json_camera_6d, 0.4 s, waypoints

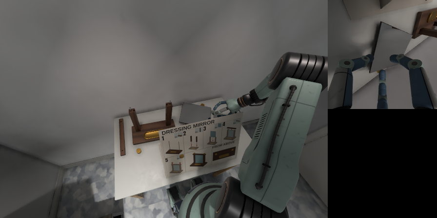R 346 23 823, -61 38 70, -68 -70 -21, 42, tips 0 -31 147, 24 14 147, -24 14 147. Base. Camera 758, 0 -60 -80
{"arm": {"position": [0.346, 0.023, 0.823], "rotation": [-0.409, 0.602, -0.686, -0.681, -0.702, -0.209], "gripper": 0.042, "thumb": [0.000, -0.031, 0.147], "index": [0.024, 0.014, 0.147], "middle": [-0.024, 0.014, 0.147]}, "base": [0.000, 0.000, 0.000]}

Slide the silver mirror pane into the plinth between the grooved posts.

{"arm": {"position": [0.348, 0.038, 0.841], "rotation": [-0.279, 0.729, -0.625, -0.595, -0.642, -0.484], "gripper": 0.015, "thumb": [0.000, -0.022, 0.144], "index": [0.014, 0.008, 0.142], "middle": [-0.013, 0.007, 0.142]}, "base": [-0.001, 0.000, 0.000]}
